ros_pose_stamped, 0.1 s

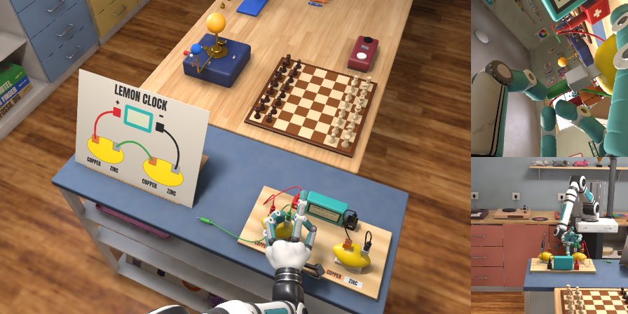R 737 -174 140, 94 35 1, -35 94 -5, 17, tips 0 -17 132, 95 -32 142, 7 14 131, -11 13 132, -98 -32 142. Base. Camera 239 -261 1008, 55 26 -79, 42 -91 0
pose: {position: {x: 0.7369, y: -0.1736, z: 0.1398}, orientation: {x: -0.143, y: 0.689, z: 0.109, w: 0.702}}
gripper: {position: 0.0170}
thumb: {thumb_x: 0.0000, thumb_y: -0.0174, thumb_z: 0.1317}
index: {index_x: 0.0949, index_y: -0.0318, index_z: 0.1415}
middle: {middle_x: 0.0070, middle_y: 0.0137, middle_z: 0.1315}
ring: {ring_x: -0.0109, ring_y: 0.0127, ring_z: 0.1321}
little: {little_x: -0.0977, little_y: -0.0317, little_z: 0.1415}
base: {forward: 0.0000, left: 0.0000, turn_left: 0.000}

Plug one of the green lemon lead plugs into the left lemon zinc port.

pose: {position: {x: 0.7181, y: -0.1806, z: 0.1519}, orientation: {x: -0.143, y: 0.689, z: 0.110, w: 0.702}}
gripper: {position: 0.0238}
thumb: {thumb_x: 0.0000, thumb_y: -0.0211, thumb_z: 0.1318}
index: {index_x: 0.1053, index_y: -0.0338, index_z: 0.1350}
middle: {middle_x: 0.0109, middle_y: 0.0174, middle_z: 0.1316}
ring: {ring_x: -0.0127, ring_y: 0.0165, ring_z: 0.1322}
little: {little_x: -0.1058, little_y: -0.0342, little_z: 0.1354}
base: {forward: 0.0000, left: -0.0001, turn_left: 0.000}
